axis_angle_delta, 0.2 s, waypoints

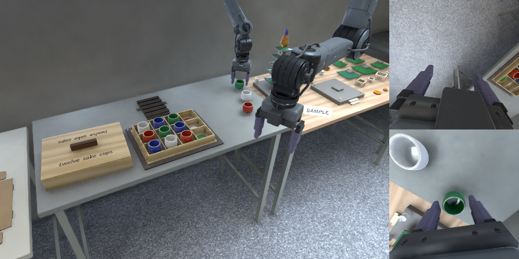R -198 -257 46, 0 0 -100, 35 -94 0, 66. L 415 207 268, 0 0 -100, 0 -100 0, 94. Base. Camera 1028 411 770, -62 -50 -61, -62 78 0

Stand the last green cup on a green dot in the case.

right position: 0.0 0.0 0.0; rotation: -0.65 -0.37 -0.67 0.1; gripper: 2.6
left position: 0.0 0.0 0.0
base: 0.0 0.0 0.0
